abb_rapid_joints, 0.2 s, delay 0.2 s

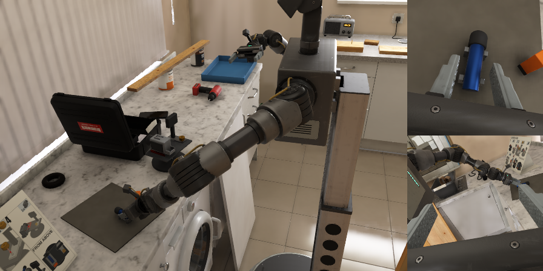R joints -2 58 35 135 -53 46 -89, 338 -275 1356, 14 99 -7, 97 -15 -17, 110. L joints 72 52 -122 84 7 -14 -86, 646 377 961, 72 -25 -65, -33 -94 0, 42. Torso joints 925. Base. Camera 7 1314 1927, 28 -82 -51, -95 -29 -5
T_ROB_R: MoveAbsJ [-2.2,58.0,34.8,135.2,-53.0,45.9,-88.8], vmax, fine, tool0;
T_ROB_R: g_MoveTo 110.0;
T_ROB_L: MoveAbsJ [72.1,51.8,-121.8,83.8,6.8,-14.3,-86.3], vmax, fine, tool0;
T_ROB_L: g_MoveTo 41.8;
Set_torso [924.8];
Set_base [0.0,0.0,0.0];

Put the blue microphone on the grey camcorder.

T_ROB_L: MoveAbsJ [69.8,48.5,-121.1,78.4,7.5,-12.6,-85.5], vmax, fine, tool0;
T_ROB_L: g_MoveTo 14.5;
